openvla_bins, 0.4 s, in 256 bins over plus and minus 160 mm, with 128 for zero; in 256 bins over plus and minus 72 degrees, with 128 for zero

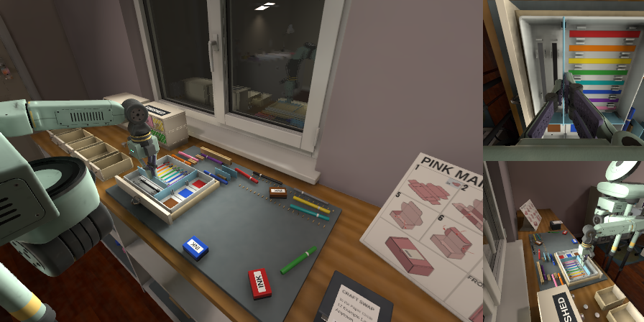R -341 49 831, -1 84 55, 61 -43 67, 2. Base. Camera 563, 0 -84 -54

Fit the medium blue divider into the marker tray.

128 131 130 128 128 128 0 128 128 128
